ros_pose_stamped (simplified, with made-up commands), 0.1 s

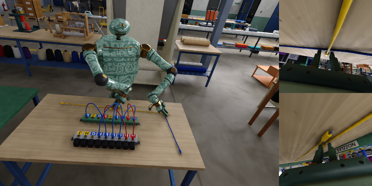R 297 -76 20, 36 -62 -70, 87 49 2, 17. L 452 366 16, 33 64 -70, -89 46 0, 28. Base. Camera 1302 -196 870, -78 27 -56, 26 96 9
right_pose: {position: {x: 0.2975, y: -0.0762, z: 0.0197}, orientation: {x: 0.470, y: 0.794, z: -0.189, w: 0.337}}
right_gripper: {position: 0.0169}
left_pose: {position: {x: 0.4517, y: 0.3661, z: 0.0155}, orientation: {x: -0.479, y: 0.786, z: 0.203, w: 0.334}}
left_gripper: {position: 0.0282}
base: {forward: 0.0000, left: 0.0000, turn_left: 0.000}

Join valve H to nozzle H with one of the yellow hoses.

right_pose: {position: {x: 0.2978, y: -0.0765, z: 0.0145}, orientation: {x: 0.471, y: 0.796, z: -0.188, w: 0.332}}
right_gripper: {position: 0.0171}
left_pose: {position: {x: 0.4527, y: 0.3665, z: 0.0151}, orientation: {x: -0.479, y: 0.787, z: 0.202, w: 0.333}}
base: {forward: -0.0001, left: -0.0001, turn_left: 0.000}
